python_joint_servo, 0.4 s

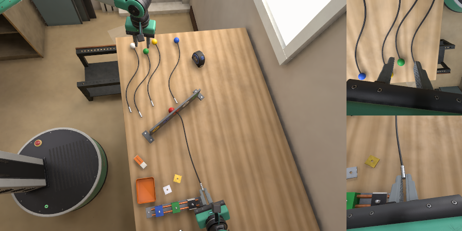R joints 70 43 -72 44 121 -76 77, 761 -385 858, 15 68 -72, 98 -1 19, 8. L joints 89 39 -88 77 88 -90 104, 706 276 956, 0 0 -100, -91 41 0, 40. Torso joints 610. Camera 588 -281 1655, 19 28 -94, 94 -32 10
right.servo_j([1.215, 0.743, -1.260, 0.766, 2.121, -1.320, 1.347])
right.gripper.move(0.008)
left.servo_j([1.551, 0.677, -1.543, 1.335, 1.543, -1.577, 1.810])
left.gripper.move(0.040)
torso.move(0.610)

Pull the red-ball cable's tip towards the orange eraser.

right.servo_j([1.220, 0.741, -1.254, 0.724, 2.116, -1.344, 1.319])
right.gripper.move(0.000)
left.servo_j([1.550, 0.677, -1.544, 1.333, 1.543, -1.578, 1.809])
